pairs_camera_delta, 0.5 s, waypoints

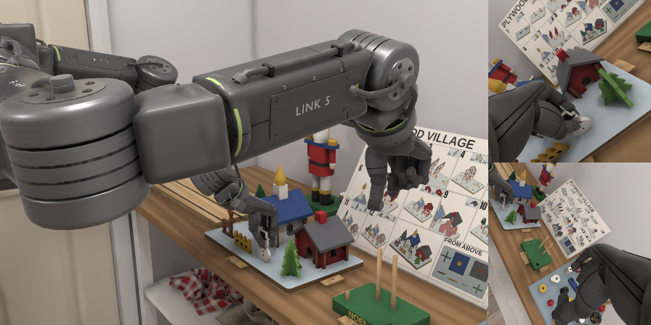R 175 53 654, 3 96 27, 56 -24 80, 24, tips 13 14 91, 14 65 91, 5 36 62, -9 34 55, -18 33 50. L 43 165 1110, 10 95 31, -84 25 -48, 0, tips 12 -33 104, 19 -46 105, 2 -46 105, -9 -36 47, -18 -35 43. Base. Camera 1280, -4 -96 -27

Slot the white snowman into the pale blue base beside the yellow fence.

R: position x=+0 y=+0 z=+0 rotation rx=-0.1 ry=+0.0 rz=+0.1 grip=+1 thumb thumb_x=+0 thumb_y=+0 thumb_z=+0 index index_x=+0 index_y=+0 index_z=+0 middle middle_x=+0 middle_y=+0 middle_z=+0 ring ring_x=+0 ring_y=+0 ring_z=+0 little little_x=+0 little_y=+0 little_z=+0 | L: position x=+0 y=+3 z=+2 rotation rx=+0.0 ry=+0.0 rz=+0.0 grip=-1 thumb thumb_x=+0 thumb_y=+1 thumb_z=+0 index index_x=+1 index_y=+0 index_z=+0 middle middle_x=+0 middle_y=+0 middle_z=+0 ring ring_x=+0 ring_y=+0 ring_z=+0 little little_x=+0 little_y=+0 little_z=+0 | base forward=+0 left=+0 turn_left=+0.0
